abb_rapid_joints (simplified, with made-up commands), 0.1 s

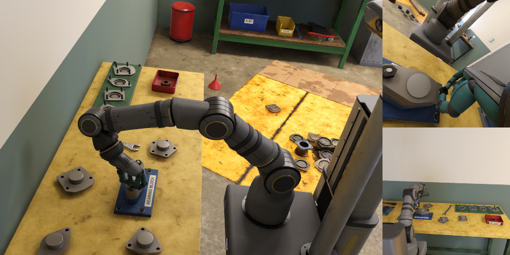R joints -8 43 -10 64 22 110 -157, 460 55 71, -4 1 -100, -91 41 4, 6, tips 15 25 90, 15 50 91, 6 38 53. Torso joints 469. Base. Camera 350 812 836, -3 -81 -58, -99 -4 11
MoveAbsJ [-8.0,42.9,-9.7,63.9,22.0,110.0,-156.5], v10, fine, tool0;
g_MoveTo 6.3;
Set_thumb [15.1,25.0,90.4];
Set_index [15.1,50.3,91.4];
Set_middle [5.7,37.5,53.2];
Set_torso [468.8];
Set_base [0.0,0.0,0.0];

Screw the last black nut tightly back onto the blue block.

MoveAbsJ [-7.2,42.2,-10.2,65.2,24.0,108.7,-153.8], v60, fine, tool0;
g_MoveTo 0.0;
Set_thumb [15.6,37.5,84.4];
Set_index [17.6,37.8,84.4];
Set_middle [5.7,37.1,53.4];
Set_base [0.0,0.1,0.0];
